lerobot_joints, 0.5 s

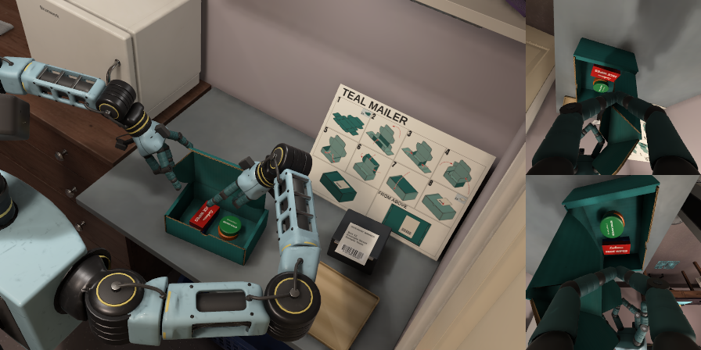R joints 87 59 -83 97 -63 73 34, 497 -167 174, 0 58 -82, -100 -1 -1, 0, tips 19 -3 126, 19 9 131, -19 66 131, -19 -70 129. L joints 93 38 -90 111 -94 56 102, 476 -14 171, 26 -51 -82, 89 45 0, 0, tips 19 7 131, 19 -3 127, -19 -66 131, -19 66 131. Torso joints 699. Base. Camera -191 -603 1139, 59 32 -74, 55 -83 9
{"right_j1.pos": 86.7, "right_j2.pos": 58.8, "right_j3.pos": -82.7, "right_j4.pos": 96.5, "right_j5.pos": -63.0, "right_j6.pos": 73.2, "right_j7.pos": 33.7, "right_grip.pos": 0, "right_thumb_x.pos": 19.2, "right_thumb_y.pos": -2.8, "right_thumb_z.pos": 125.9, "right_index_x.pos": 18.6, "right_index_y.pos": 9.0, "right_index_z.pos": 130.6, "right_middle_x.pos": -18.6, "right_middle_y.pos": 66.1, "right_middle_z.pos": 131.4, "right_ring_x.pos": -18.6, "right_ring_y.pos": -70.4, "right_ring_z.pos": 129.4, "left_j1.pos": 92.8, "left_j2.pos": 38.0, "left_j3.pos": -90.2, "left_j4.pos": 111.4, "left_j5.pos": -94.5, "left_j6.pos": 56.3, "left_j7.pos": 102.3, "left_grip.pos": 0, "left_thumb_x.pos": 18.7, "left_thumb_y.pos": 7.1, "left_thumb_z.pos": 130.6, "left_index_x.pos": 18.6, "left_index_y.pos": -2.8, "left_index_z.pos": 127.3, "left_middle_x.pos": -18.6, "left_middle_y.pos": -66.0, "left_middle_z.pos": 131.0, "left_ring_x.pos": -18.6, "left_ring_y.pos": 66.0, "left_ring_z.pos": 130.9, "t1.pos": 699.0, "forward.pos": 0.0, "left.pos": 0.0, "turn_left.pos": 0.0}

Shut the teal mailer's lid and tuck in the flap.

{"right_j1.pos": 86.6, "right_j2.pos": 58.1, "right_j3.pos": -83.0, "right_j4.pos": 95.9, "right_j5.pos": -62.9, "right_j6.pos": 73.9, "right_j7.pos": 33.3, "right_grip.pos": 0, "right_thumb_x.pos": 19.1, "right_thumb_y.pos": -1.9, "right_thumb_z.pos": 125.5, "right_index_x.pos": 18.6, "right_index_y.pos": 4.1, "right_index_z.pos": 128.8, "right_middle_x.pos": -18.6, "right_middle_y.pos": 66.2, "right_middle_z.pos": 131.4, "right_ring_x.pos": -18.6, "right_ring_y.pos": -59.7, "right_ring_z.pos": 133.9, "left_j1.pos": 91.0, "left_j2.pos": 32.2, "left_j3.pos": -88.3, "left_j4.pos": 103.9, "left_j5.pos": -88.0, "left_j6.pos": 56.8, "left_j7.pos": 89.1, "left_grip.pos": 0, "left_thumb_x.pos": 18.8, "left_thumb_y.pos": 3.9, "left_thumb_z.pos": 128.6, "left_index_x.pos": 18.6, "left_index_y.pos": -4.0, "left_index_z.pos": 129.8, "left_middle_x.pos": -18.6, "left_middle_y.pos": -66.5, "left_middle_z.pos": 131.1, "left_ring_x.pos": -18.6, "left_ring_y.pos": 66.0, "left_ring_z.pos": 130.8, "t1.pos": 698.8, "forward.pos": 0.0, "left.pos": 0.0, "turn_left.pos": 0.0}
